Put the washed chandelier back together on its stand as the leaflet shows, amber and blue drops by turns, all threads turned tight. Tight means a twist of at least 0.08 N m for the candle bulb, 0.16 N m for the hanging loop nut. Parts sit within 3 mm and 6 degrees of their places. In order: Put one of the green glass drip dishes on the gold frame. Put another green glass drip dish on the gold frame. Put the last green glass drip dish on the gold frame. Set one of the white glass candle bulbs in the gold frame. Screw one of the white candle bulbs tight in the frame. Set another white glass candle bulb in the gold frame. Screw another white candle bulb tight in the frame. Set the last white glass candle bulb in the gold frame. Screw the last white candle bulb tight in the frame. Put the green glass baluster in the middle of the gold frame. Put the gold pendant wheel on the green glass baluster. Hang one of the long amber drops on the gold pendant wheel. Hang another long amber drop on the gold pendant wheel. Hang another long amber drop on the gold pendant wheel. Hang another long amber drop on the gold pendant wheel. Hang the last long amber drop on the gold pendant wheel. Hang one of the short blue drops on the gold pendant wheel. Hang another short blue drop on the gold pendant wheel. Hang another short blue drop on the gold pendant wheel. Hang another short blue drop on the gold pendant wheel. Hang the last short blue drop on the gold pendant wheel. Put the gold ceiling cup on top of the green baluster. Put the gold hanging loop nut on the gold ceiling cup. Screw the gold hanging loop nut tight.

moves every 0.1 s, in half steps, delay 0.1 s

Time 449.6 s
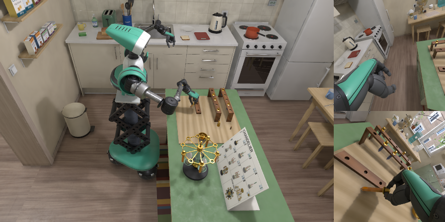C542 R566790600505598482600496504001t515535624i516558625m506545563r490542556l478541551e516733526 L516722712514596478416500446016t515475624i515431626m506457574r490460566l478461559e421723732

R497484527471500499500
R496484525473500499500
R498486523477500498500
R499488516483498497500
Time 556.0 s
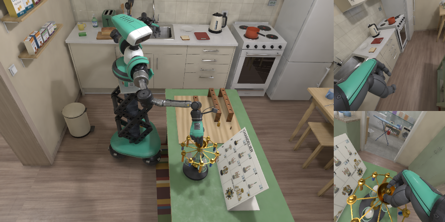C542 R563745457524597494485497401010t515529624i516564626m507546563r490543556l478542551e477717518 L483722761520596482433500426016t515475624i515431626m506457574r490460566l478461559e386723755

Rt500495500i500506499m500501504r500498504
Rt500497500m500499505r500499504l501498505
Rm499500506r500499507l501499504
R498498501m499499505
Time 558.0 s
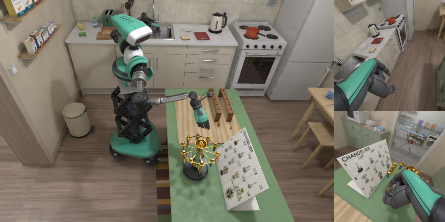C542 R578752499539592508525498403017t515525624i515570625m506544574r490540566l479538559e467724517 L483722761520596482433500426016t515475624i515431626m506457574r490460566l478461559e386723755

R540574577505472489500
R540574574508470490500
R540578574508470490500
R539578573506472491500
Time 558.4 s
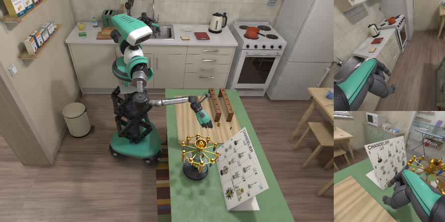C542 R585765513542589518541499409017t515525624i515570625m506544574r490540566l479538559e468724517 L483722761520596482433500426016t515475624i515431626m506457574r490460566l478461559e386723755

R541578571506474491500
R542578570506474491500
R543578568507474493500
R542578566507476493500
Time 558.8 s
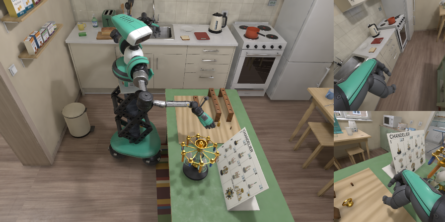C542 R593780528543586529558499418017t515525624i515570625m506544574r490540566l479538559e476721518 L483722761520596482433500426016t515475624i515431626m506457574r490460566l478461559e386723755

R543578565507478493500
R543574565506480494500
R541564557502486496500e576498538
R537552548502494499500
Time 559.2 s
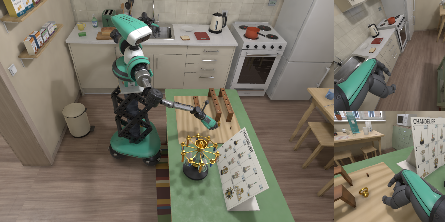C542 R602796542541582540570500428017t515525624i515570625m506544574r490540566l479538559e491718523 L483722761520596482433500426016t515475624i515431626m506457574r490460566l478461559e386723755

R526538535
R521518524
R511508512
hold
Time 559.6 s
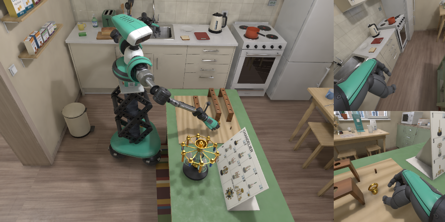C542 R608804550540582542572501430017t515525624i515570625m506544574r490540566l479538559e501719529 L483722761520596482433500426016t515475624i515431626m506457574r490460566l478461559e386723755

hold
R500500500
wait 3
R506504506500498500500t500494500i500505500
R512510514i500506500
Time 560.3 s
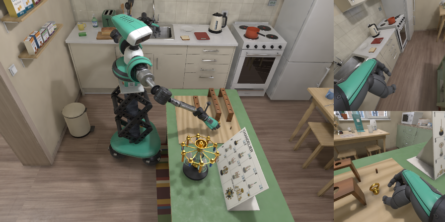C542 R609804551540582542572500431018t515524624i515570625m506544575r490540566l479538559e503719530 L483722761520596482433500426016t515475624i515431626m506457574r490460566l478461559e386723755

R521516524
R527520530
R529518529
R524514525e522518522
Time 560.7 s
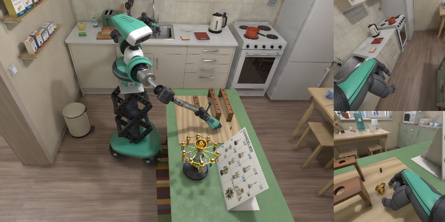C542 R614808557539582542572501431026t515519624i515575625m506544575r490540566l479538559e509721535 L483722761520596482433500426016t515475624i515431626m506457574r490460566l478461559e386723755

R518510519
R513508513500500500500
R508504509
hold
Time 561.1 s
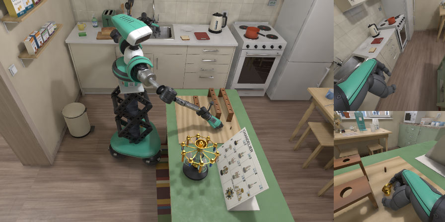C542 R616810560539582542573501431026t515519624i515576625m506544575r490540566l479538559e512724537 L483722761520596482433500426016t515475624i515431626m506457574r490460566l478461559e386723755

hold
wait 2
Rt500507500i500495500
hold
Ri500495500
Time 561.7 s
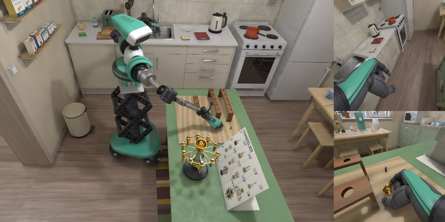C542 R616810560539582542572501431020t515523625i515572625m506544575r490540566l479538559e512724537 L483722761520596482433500426016t515475624i515431626m506457574r490460566l478461559e386723755

Rt500505500i500495500
Rt500504500i500495500
Rt500504500i500495500
Rt500504500i500495500
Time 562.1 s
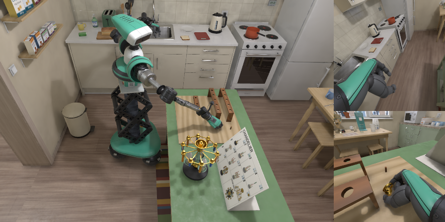C542 R616810560539582542572501431013t515528625i515567625m506544575r490540566l479538559e512724537 L483722761520596482433500426016t515475624i515431626m506457574r490460566l478461559e386723755

Rt500504500i500495500
Rt500504500i500499500
Rt500505498i501494498m500500499r500500499l500501500
Rt501511496i502488496m500500497r500500497l501501498
Rt501516494i503482494
Ri502484495m500500497r500500497l501501497
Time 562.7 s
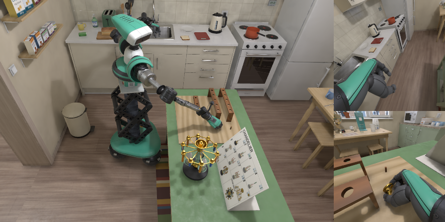C542 R616810560539582542572501431005t515533624i516562624m506544573r490540565l479539558e512724537 L483722761520596482433500426016t515475624i515431626m506457574r490460566l478461559e386723755

Rt501508498i501493498m500500497r500500497
R500492500t501504499i500499500m500500497l500500498
R500480500m500500497r500500497l500500498
R496468493t500506498m500500497l500500498
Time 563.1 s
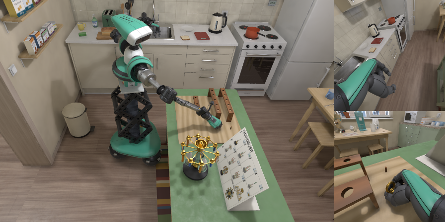C542 R617809560540582542572501431000t516538622i517554622m507544569r491540561l479540555e511723537 L483722761520596482433500426016t515475624i515431626m506457574r490460566l478461559e386723755

R489462483i500498500m500500497r500500497l500501498
R484464477m500500497l500501498
R487470480i500497500m500500497r499501497l500501498
R491482487i500497499m500500497
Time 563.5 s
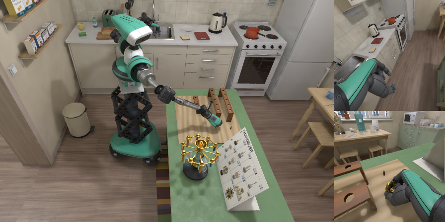C542 R614802557540582542572500431000t516539622i517554623m507545565r491540558l479541553e506720532 L483722761520596482433500426016t515475624i515431626m506457574r490460566l478461559e386723755

Rt501507498i501496498l500501499
Rt501508498i501495498r500501499
Rt501508497i501494497
Rr500502499
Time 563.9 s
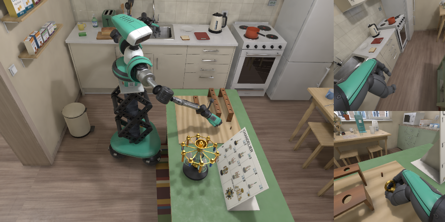C542 R614801555540582542572501431000t516541622i517553622m507545563r490541557l478542551e506720532 L483722761520596482433500426016t515475624i515431626m506457574r490460566l478461559e386723755

R500500500502498499500t501508497i501492497
R502502499502496496500i501493498
R506504498504496495500
R511508498507494493500i501492497
